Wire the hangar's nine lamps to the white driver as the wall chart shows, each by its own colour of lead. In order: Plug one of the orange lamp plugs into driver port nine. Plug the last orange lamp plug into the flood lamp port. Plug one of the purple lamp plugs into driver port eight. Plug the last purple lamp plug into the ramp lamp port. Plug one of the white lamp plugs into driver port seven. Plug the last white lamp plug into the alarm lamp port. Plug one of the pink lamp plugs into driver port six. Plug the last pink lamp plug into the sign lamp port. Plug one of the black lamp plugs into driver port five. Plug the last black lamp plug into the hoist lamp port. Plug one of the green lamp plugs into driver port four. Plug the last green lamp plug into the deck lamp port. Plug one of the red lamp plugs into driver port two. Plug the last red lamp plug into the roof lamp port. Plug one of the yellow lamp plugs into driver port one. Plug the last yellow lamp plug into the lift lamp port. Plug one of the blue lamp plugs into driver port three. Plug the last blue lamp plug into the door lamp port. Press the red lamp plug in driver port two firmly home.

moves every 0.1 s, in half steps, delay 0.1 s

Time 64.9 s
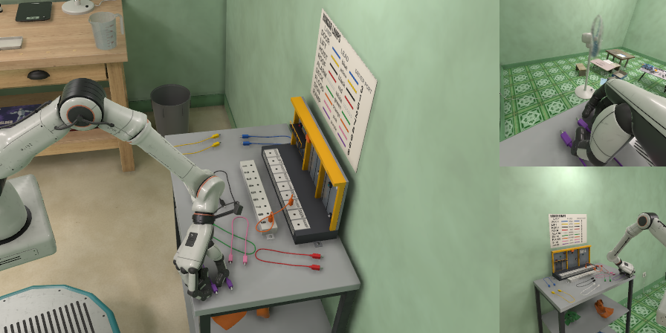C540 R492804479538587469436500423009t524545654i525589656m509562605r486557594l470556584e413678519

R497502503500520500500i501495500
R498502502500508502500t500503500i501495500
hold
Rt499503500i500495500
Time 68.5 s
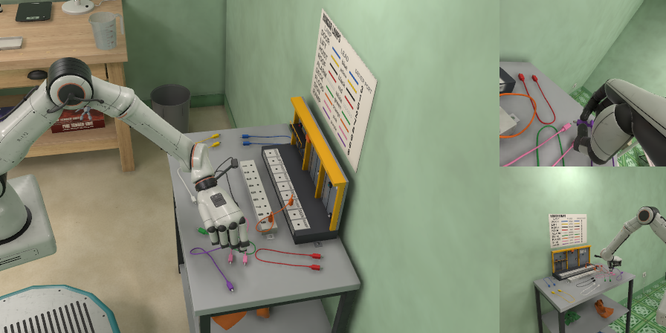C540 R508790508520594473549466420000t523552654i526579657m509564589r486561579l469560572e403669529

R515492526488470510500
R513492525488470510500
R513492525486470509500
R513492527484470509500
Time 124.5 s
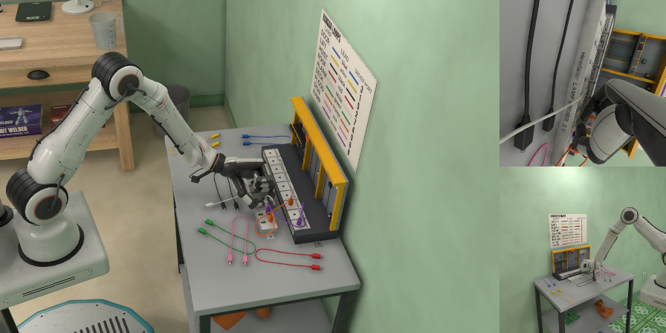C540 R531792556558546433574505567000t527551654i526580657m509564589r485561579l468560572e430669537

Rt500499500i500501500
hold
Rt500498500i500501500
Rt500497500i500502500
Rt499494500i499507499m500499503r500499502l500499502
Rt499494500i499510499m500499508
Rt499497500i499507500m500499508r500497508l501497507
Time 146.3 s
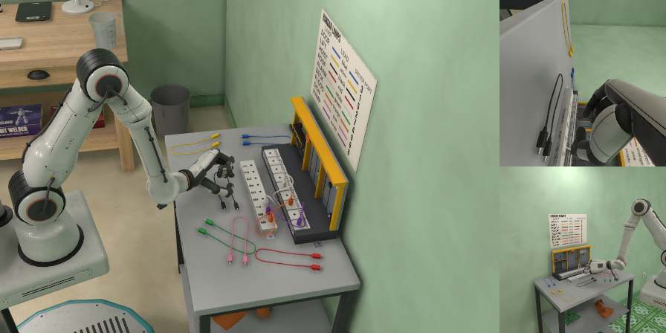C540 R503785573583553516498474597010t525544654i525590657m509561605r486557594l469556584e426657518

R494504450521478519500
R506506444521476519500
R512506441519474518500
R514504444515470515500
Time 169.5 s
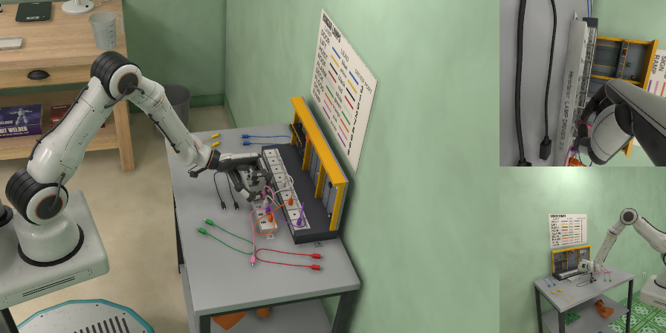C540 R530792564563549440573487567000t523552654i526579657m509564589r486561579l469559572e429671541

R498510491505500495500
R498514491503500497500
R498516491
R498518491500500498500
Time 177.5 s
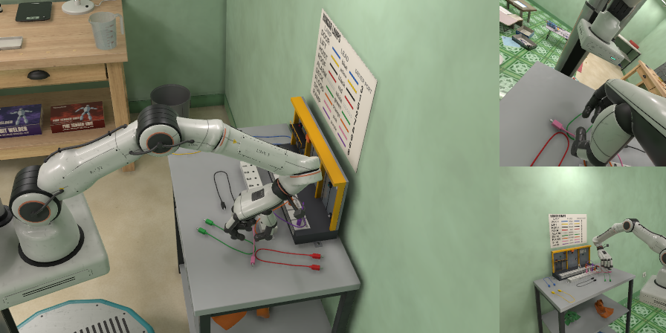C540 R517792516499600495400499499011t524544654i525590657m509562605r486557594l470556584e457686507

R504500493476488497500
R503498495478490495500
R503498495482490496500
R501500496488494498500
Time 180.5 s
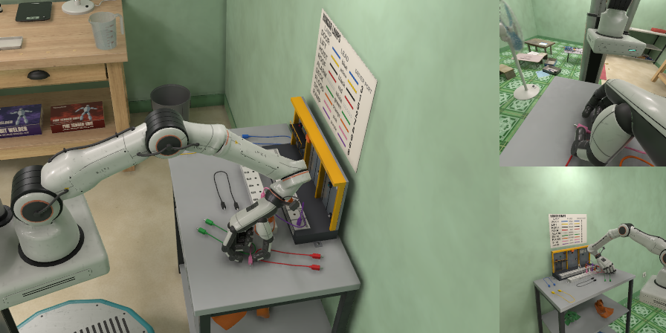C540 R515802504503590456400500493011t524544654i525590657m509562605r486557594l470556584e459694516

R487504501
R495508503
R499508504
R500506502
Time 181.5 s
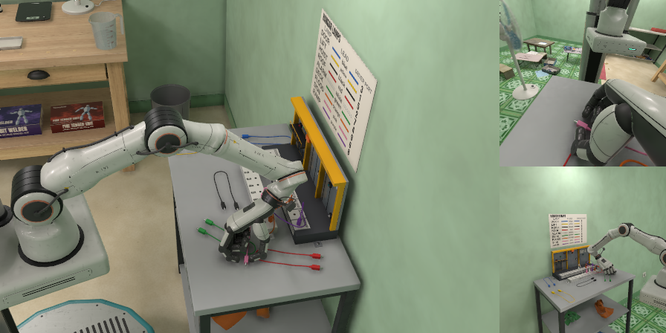C540 R513804505503590456400500494010t525544655i525589656m509562605r486557594l470556584e460694516

R503502503500528500500
R503502503500526500500t499504500i500495500
R500502500500516500500i501495500
R498502498500508500500
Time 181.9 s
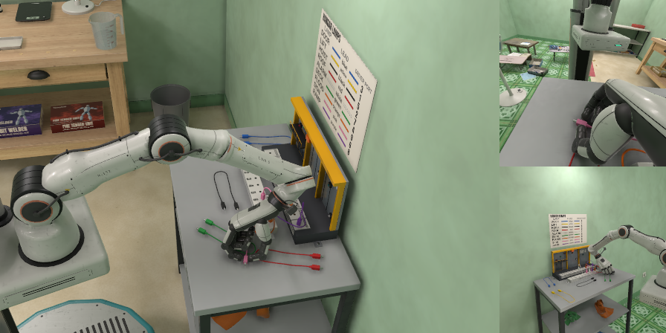C540 R514804506496590456401500510002t525549654i525583657m509562605r486557594l470556584e462699514

Rt500503500i501495500
Ri500495500
Rt500499500i499500500
Rt500504498i500496497m500500498r500500498l500500499
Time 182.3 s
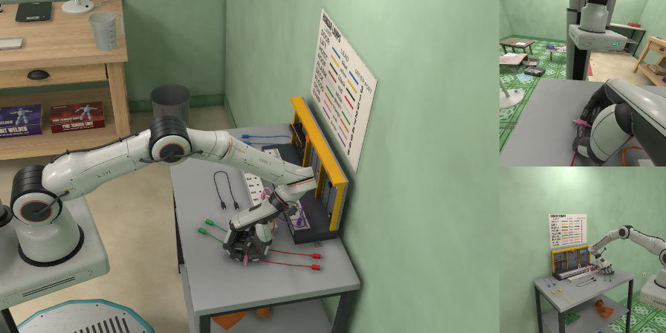C540 R514804506495590456401500512000t525550654i526580657m509562605r486557594l470556584e462699514

Rt501510495i502491494m500499495r500500496l500500496
Rt502513494i503487493r500500496l501501496
Rm500500495r500500496l501501496
Rt501513495i502487494m500500495r500500496l501501497
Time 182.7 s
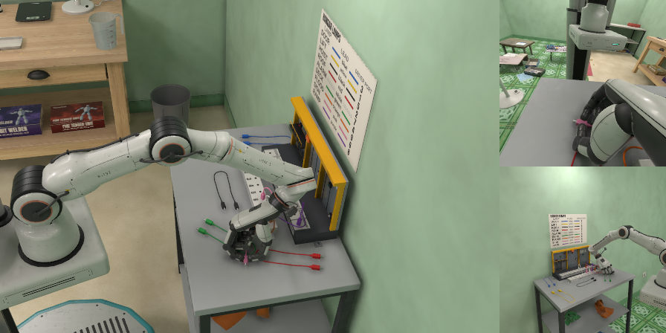C540 R514804506495590456401500512000t525551653i527579656m509561600r486557589l470557580e462699514

R496498499r500500496l500501497
R498482500502502498500m500500496r500501496l500501497
R500462500507504495500m500500496r500501496l500501497
R502458502515508495500t502512495i502489493m500500496r500501496l500501497
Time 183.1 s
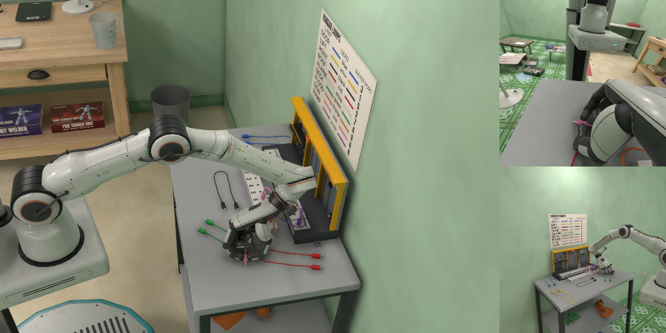C540 R514800506496591458401502513000t524551654i526579657m509561594r486558584l470558576e461695513

R503472503523512497500t501508497i501492496m500501496r499501496l500501497
R505486503529516498500t502509496i502490495
R507494504531516498500t502510496m500502498r499502498l500501498
R507494504531518498500m500502498
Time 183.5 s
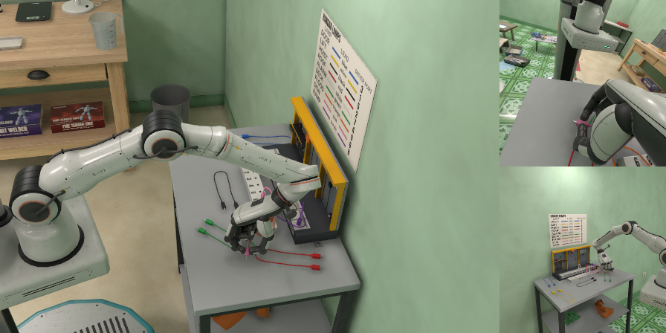C540 R515797509495597478403500523000t524551654i527579657m509563590r486559580l469559573e460690506

R507492506531518496500t501511495i501489494r500502499
R507492506531518496500t502509496i501491495r500502499
R507494506531518496500t502510496i502490494
R507494504531518496500i502490495
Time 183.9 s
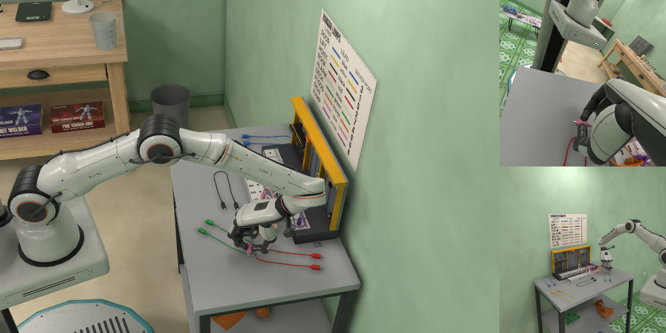C540 R517796511496600501407496536000t524551654i526579657m509564589r486561579l469560572e459688498

R507492506532518494500t501508497i501492496
R507492506532518494500t501509496i501490495
R505494505529520496500t501507497i501493496
R505494505529520496500
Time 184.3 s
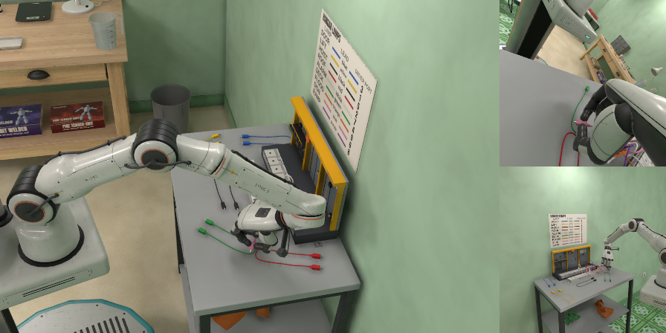C540 R519794514502597524413490547000t524551654i526579657m509564589r486561579l469560572e458686491

R505494505530520494500t501506498i501494497
R507494506530522494500
R507494506528522496500t502507497i502493496
R507494508528522496500t502508497i502492496
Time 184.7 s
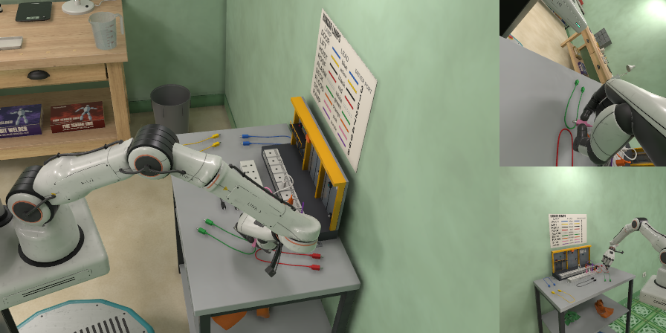C540 R521793516510591541419483557000t524551654i526579657m509564589r486561579l469560572e457685486

R505494507528524494500t501506498i501494497
R505494507526524493500t501507497i501493496
R505494507526524493500t501509496i501491495
R507494508526526495500t501506497i501493496
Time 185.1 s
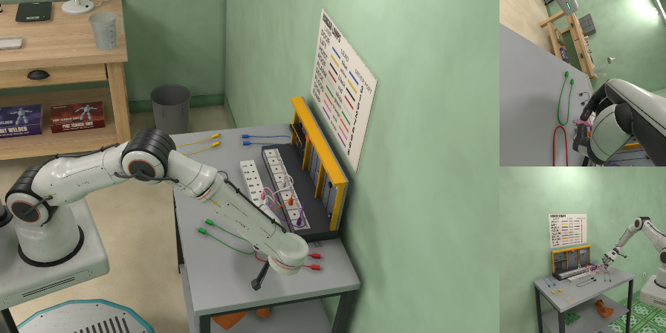C540 R524791519524579557431473567000t524551654i526579657m509564589r486561579l469560572e455683479

R507494508524526495500
R506494509522526494500t502508497i502492496
R506494509522528494500i502491495
R504494509522530494500i501492496
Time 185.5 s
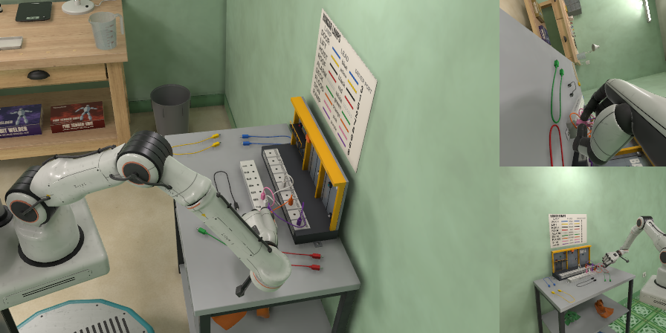C540 R527790521539568562445463575000t525551654i527579656m509564589r486561579l469560572e454682475

R504492509520530494500t501510496i501491495
R506492511516530493500t502511495i502489494
R508492512515532495500t502513494i503488493
R507492514513532495500t502514494i503487492
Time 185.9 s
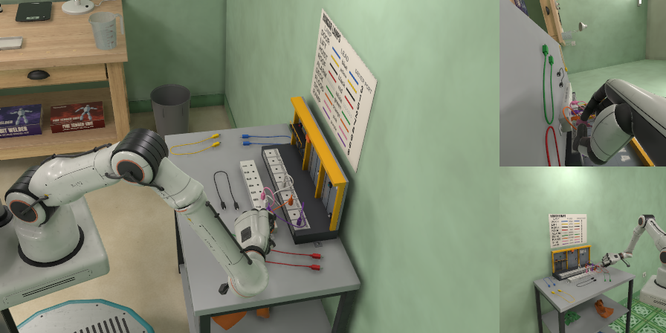C540 R530788523556558559462455581000t525551654i526579656m509564589r486561579l469560572e451679475

R507492514509532494500
R509492516508534493500i502486492
R509490516504534493500i501486493
R509490516500534492500t502514494i501486492
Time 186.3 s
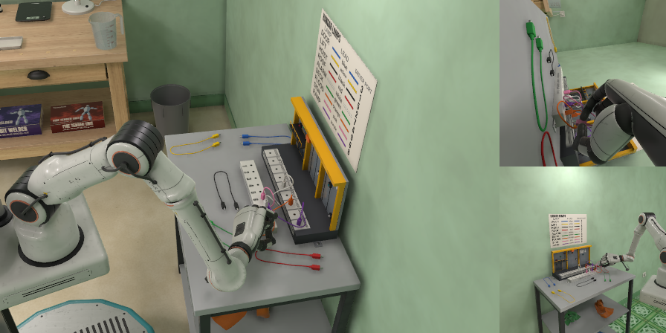C540 R533786525570553548479451585000t525552654i528579657m509564589r486561579l469560572e450676477

R510490519498536491500
R512490521494534491500
R512488521490532490500
R512488521488532489500
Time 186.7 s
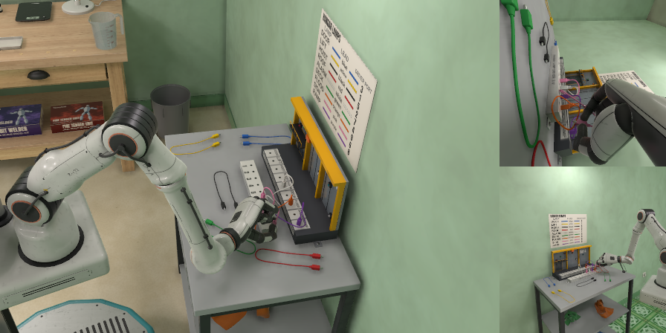C540 R538784528584549523501456590000t524552654i526579657m509564589r486561579l469560572e445668486

R513488523486532491500
R515486524484530490500
R515486526481530492500
R515486524479528492500
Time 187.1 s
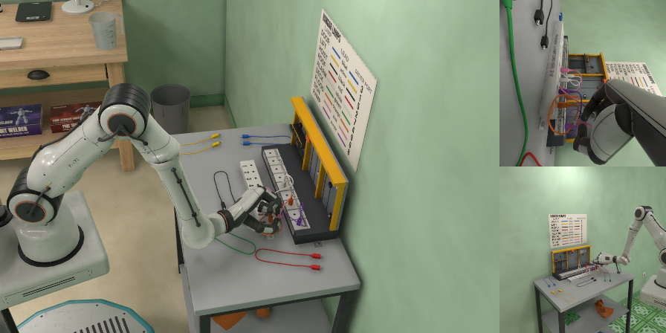C540 R542781532590544497520466592000t524552654i526579657m509564589r486561579l469560572e441664498

R517486526479528493500
R521484527480530496500
R520484529482530496500
R520484529484532499500
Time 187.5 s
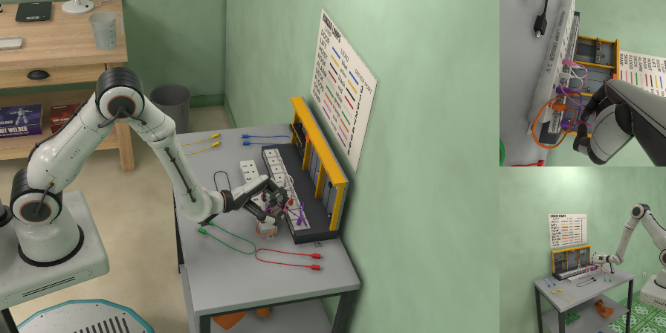C540 R546778536587539471540478589000t524552654i526579657m509564589r486561579l469560572e437662510

R522484529485532501500
R524480532489532504500
R522482529494532507500
R519484527498528508500
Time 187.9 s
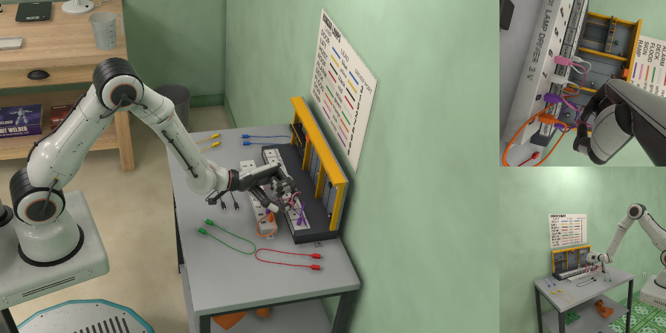C540 R550776539577539450559487580000t524552654i526579657m509564589r486561579l469560572e434663519

R515486524503522507500
R515492517505518507500
R512500513505514507500
R506504509503508505500t502513494i503486493
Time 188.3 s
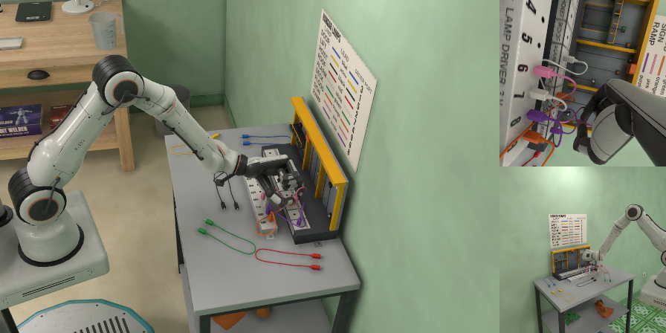C540 R553775543564545438573490568000t524552654i526579657m509564589r486561579l469560572e433665525

hold
Rt502509496i502490495
R500496498t501507497i500492496
hold
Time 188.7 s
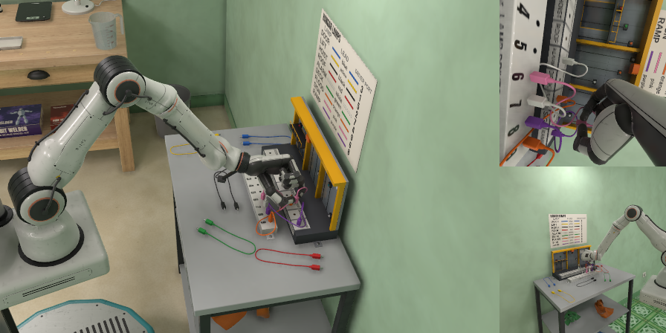C540 R554776544563546437574490567000t524551654i526579657m509564589r486561579l469560572e434665526

hold
hold
R500496498
hold
hold
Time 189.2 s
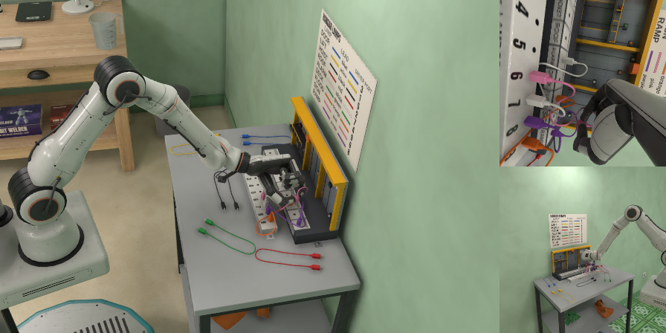C540 R554775544563546437574490567000t524551654i526579657m509564589r486561579l469560572e434665526

hold
R500518500504500501500
R500536500507500504500
R498540498507500504500
R498530498
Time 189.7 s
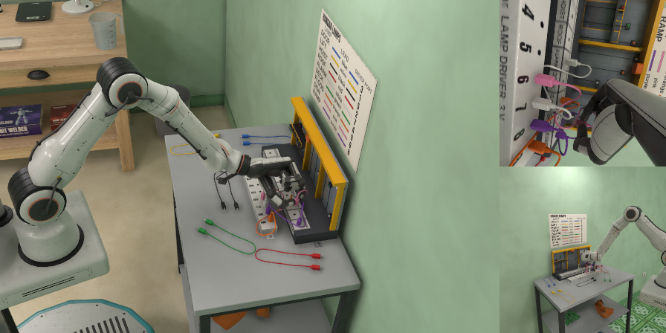C540 R554781544562548439574489566000t524551654i526579657m509564589r486561579l469560572e436668526

R498518500
hold
hold
R498498498
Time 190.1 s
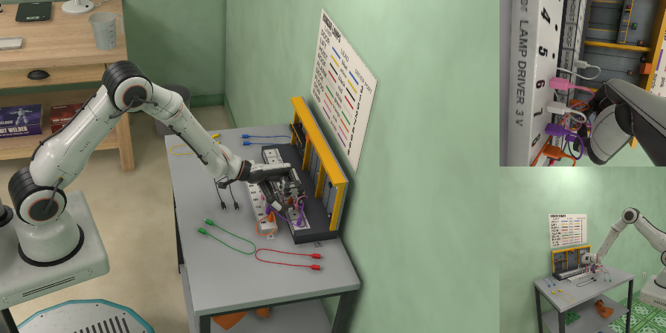C540 R554784544562549439574489566000t524551654i526579657m509564589r486561579l469560572e437669527

hold
hold
R498506498t502509496i502491495
R498512500t502510496i502490495
R498512500
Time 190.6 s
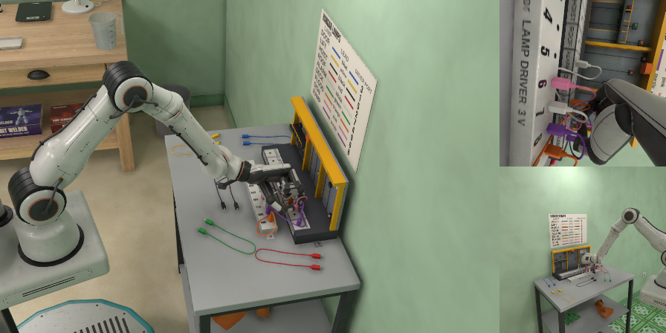C540 R554786544562549439574489566000t524551654i526579657m509564589r486561579l469560572e438669527

R498506500
R498508498502500498500
R498508498
R497508497503500497500
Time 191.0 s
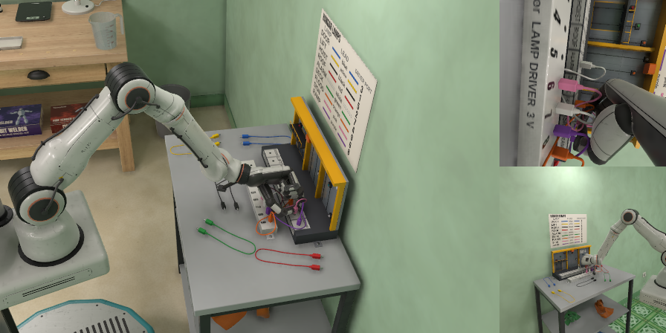C540 R554788544563549440574488567000t524551654i526579657m509564589r486561579l469560572e439671528

R497508497t502512495i502488493
R497508497502502498500t503514494i503486492
Rt503516493i503484491
Rt504518492i504482490
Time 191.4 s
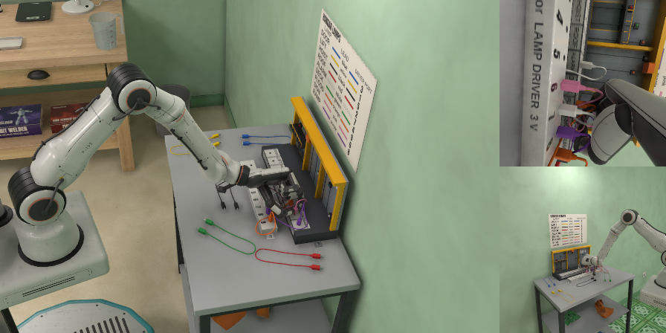C540 R554788544563550440574485566000t523552654i526579657m509564589r486561579l469560572e439672528

Rt504520490i504480488
Rt504521490
R496510499i504479487
R494514499
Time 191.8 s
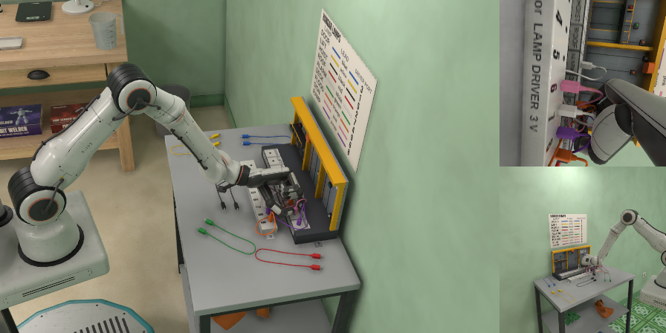C540 R554788544563550440574485566000t523552654i527579657m509564589r486561579l469560572e440672528

R495514497500500498500
R495516497
R495516497502502498500
R495518495
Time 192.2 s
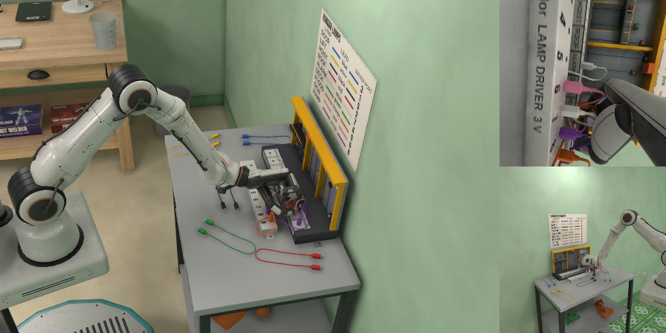C540 R554789544564550441573484566000t522553654i528579657m509564589r486561579l469560572e440672528

R497518495501500496500
R497518495
hold
hold
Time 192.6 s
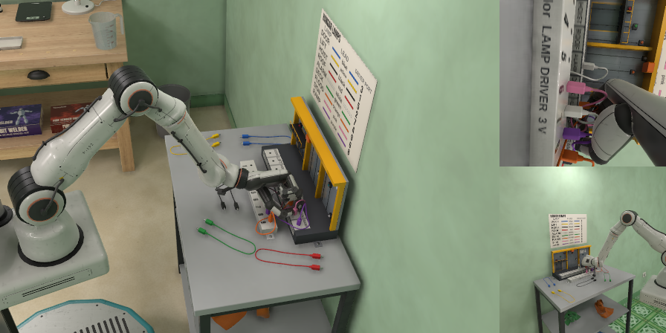C540 R554790544565550442573482566000t521553654i528579657m509564589r486561579l469560572e440673529

R497506497498502500500
R498502498496502501500
R498498500493502503500
R498496500491502504500
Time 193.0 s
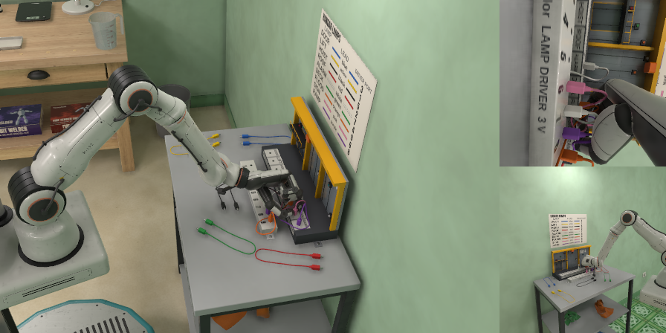C540 R554790544563551441574485566000t522553654i528579658m509564589r486561579l469560572e440672528

R498496500
R498496500498500500500
hold
hold
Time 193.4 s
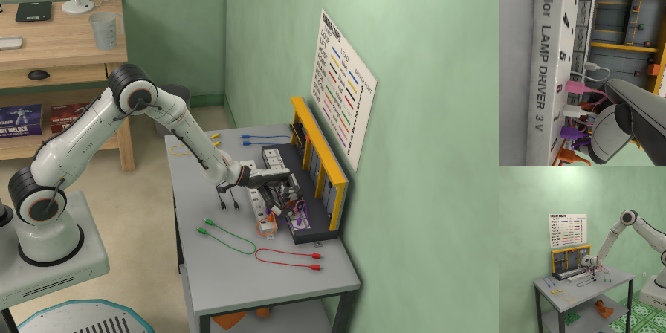C540 R554790544562550440574488567000t522553654i528579658m509564589r486561579l469560572e440672528

Rm500500501
Rt504513493i501485490m500499504r500499502l501499502
Rt503501498i499498496m500497510r500497509l502497508
Rt502492500i498509499m500499510r500499509l501498508
Rt502491502i498511500m500499507r500498510l501498509
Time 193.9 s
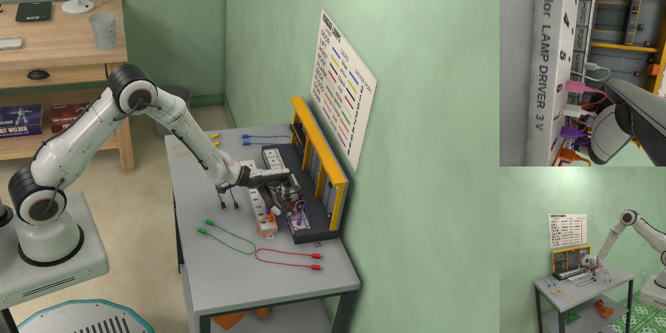C540 R554790544562550440574488567000t523551654i526580656m509562596r486559585l470557577e440672528

Rt501492502i498511501m500500503r500498507
Rt501495501i499504500m500500503l500498504
Ri500499500m500500503l500499502
Ri500498500m500500503
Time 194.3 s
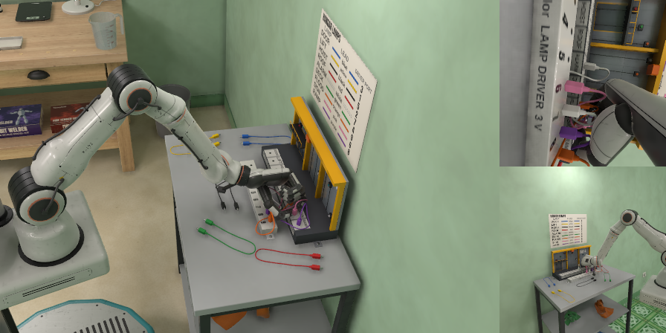C540 R554790544562550440574488567013t524542655i525591657m509562602r486557594l470555585e440672528

Rm500500503
R498496502
R494486519t501501499
R489474541t501502499
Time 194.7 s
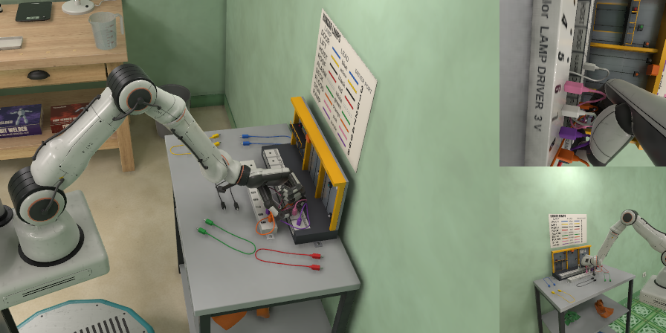C540 R553789546562550440574488567013t525541655i525589657m509561605r486557594l470555585e439672529

R488470557
R486474565t500502500
R485478560
R488482548t499501500
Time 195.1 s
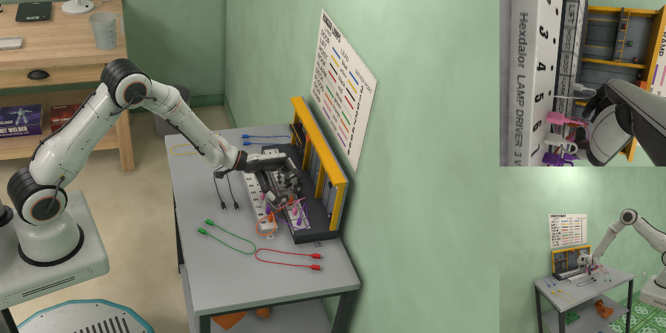C540 R551783559562550440574488566010t525544654i525589657m509561605r486557594l470555585e435671534

R494488527
R498496508
hold
R498498498
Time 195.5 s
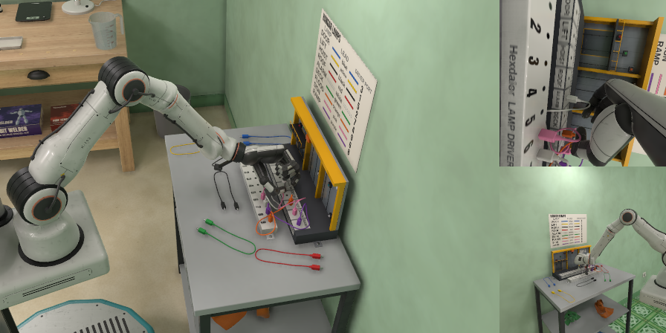C540 R550782563562550439574488566010t524544654i525589657m509561605r486557594l470555585e434671536

R495496497
R475484493506496499500
R454472486513490499500
R441474479520486500500
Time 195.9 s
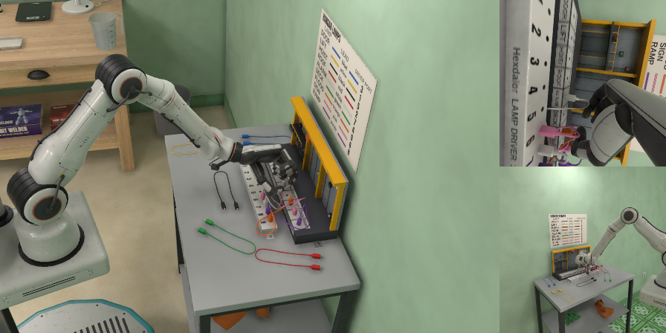C540 R546780563564551443572486568010t524544654i525590657m509561605r486557594l470555585e432669535

R436488476526486503500
R441498479529486506500
R450502483529488506500
R457508483530490511500
